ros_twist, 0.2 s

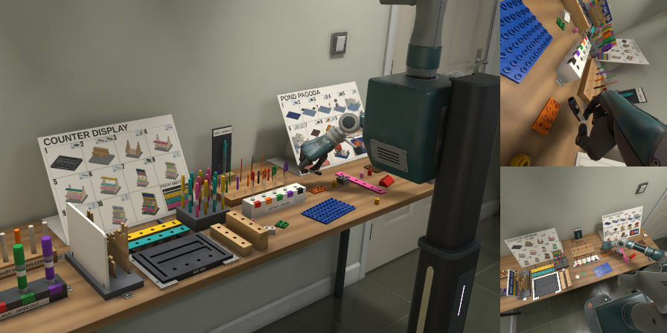R 553 -175 50, 41 -2 -91, 15 99 4, 1, tips 17 34 106, 19 56 108, 7 44 64, -10 43 57, -22 42 52. Base. Camera -709 1152 785, 71 -60 -37, -64 -77 4

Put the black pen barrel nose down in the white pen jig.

twist: {linear: {x: -0.015, y: 0.024, z: 0.040}, angular: {x: 0.30, y: 0.32, z: -0.52}}
gripper: {position: 0.000}
thumb: {thumb_x: 0.000, thumb_y: 0.000, thumb_z: 0.000}
index: {index_x: 0.000, index_y: 0.000, index_z: 0.000}
middle: {middle_x: 0.000, middle_y: 0.000, middle_z: 0.000}
ring: {ring_x: 0.000, ring_y: 0.000, ring_z: 0.000}
little: {little_x: 0.000, little_y: 0.000, little_z: 0.000}
cmd_vel: {linear: {x: 0.000, y: 0.000}, angular: {z: 0.00}}
